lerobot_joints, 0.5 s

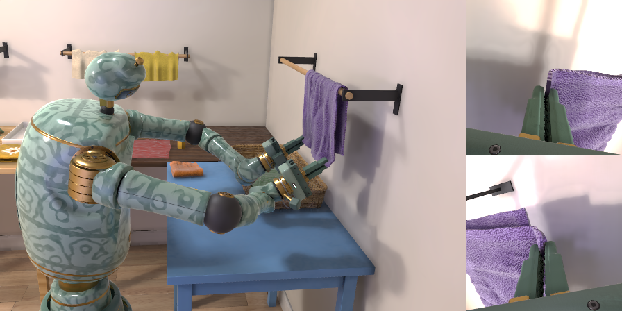R joints 94 23 -101 85 -18 -92 56, 719 -106 287, 85 -1 53, 53 1 -85, 5. L joints 91 26 -98 85 -24 -88 54, 721 117 285, 85 -1 53, -53 1 85, 3. Torso joints 234. Base. Camera 258 -1242 715, 16 93 -33, 99 -16 4
{"right_j1.pos": 93.5, "right_j2.pos": 23.2, "right_j3.pos": -101.5, "right_j4.pos": 84.6, "right_j5.pos": -18.2, "right_j6.pos": -92.3, "right_j7.pos": 56.0, "right_grip.pos": 4, "left_j1.pos": 90.8, "left_j2.pos": 25.5, "left_j3.pos": -97.7, "left_j4.pos": 85.0, "left_j5.pos": -23.5, "left_j6.pos": -87.8, "left_j7.pos": 53.7, "left_grip.pos": 3, "t1.pos": 234.3, "forward.pos": 0.0, "left.pos": 0.0, "turn_left.pos": 0.0}

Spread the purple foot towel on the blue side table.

{"right_j1.pos": 93.9, "right_j2.pos": 25.0, "right_j3.pos": -101.5, "right_j4.pos": 90.0, "right_j5.pos": -15.8, "right_j6.pos": -95.0, "right_j7.pos": 54.3, "right_grip.pos": 0, "left_j1.pos": 91.3, "left_j2.pos": 27.8, "left_j3.pos": -98.2, "left_j4.pos": 91.0, "left_j5.pos": -20.8, "left_j6.pos": -90.6, "left_j7.pos": 51.9, "left_grip.pos": 0, "t1.pos": 235.7, "forward.pos": 0.0, "left.pos": 0.0, "turn_left.pos": 0.0}
